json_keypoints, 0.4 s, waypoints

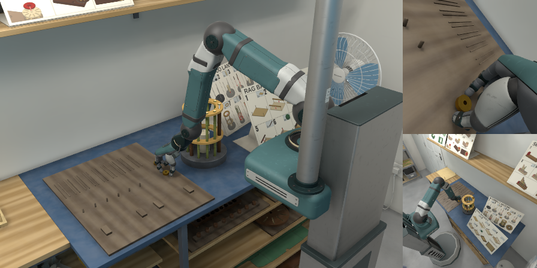R 564 167 875, 0 0 -100, 96 29 0, 18, tips 15 23 124, 15 70 126, 6 44 74. Base. Camera -541 906 1764, 67 -56 -48, -65 -76 -2
{"arm": {"points": [564.0, 167.1, 994.7, 545.6, 161.5, 874.7, 582.3, 172.6, 874.7], "thumb": [15.0, 23.4, 124.3], "index": [15.3, 69.6, 126.0], "middle": [6.5, 44.0, 74.0]}, "base": [0.0, 0.0, 0.000]}

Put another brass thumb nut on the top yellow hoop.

{"arm": {"points": [564.0, 167.2, 994.9, 554.5, 164.2, 874.9, 573.7, 170.0, 874.9], "thumb": [15.7, 33.1, 123.2], "index": [16.3, 56.4, 123.7], "middle": [6.5, 44.1, 73.9]}, "base": [0.5, 0.0, 0.000]}
